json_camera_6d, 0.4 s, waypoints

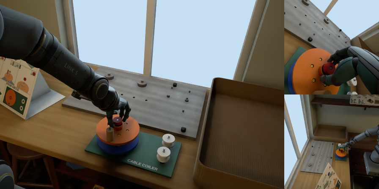R -78 86 778, -5 83 56, 59 -42 69, 35, tips 13 15 105, 20 63 105, 5 63 105. Base. Camera 613, 4 -82 -56
{"arm": {"position": [-0.078, 0.086, 0.778], "rotation": [-0.803, -0.368, 0.469, 0.593, -0.422, 0.685], "gripper": 0.035, "thumb": [0.013, 0.015, 0.105], "index": [0.020, 0.063, 0.105], "middle": [0.005, 0.063, 0.105]}, "base": [0.000, 0.000, 0.000]}

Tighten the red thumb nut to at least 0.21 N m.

{"arm": {"position": [-0.078, 0.083, 0.777], "rotation": [-0.927, -0.250, 0.278, 0.370, -0.510, 0.776], "gripper": 0.036, "thumb": [0.013, 0.015, 0.105], "index": [0.020, 0.063, 0.105], "middle": [0.005, 0.063, 0.105]}, "base": [0.000, 0.000, 0.000]}
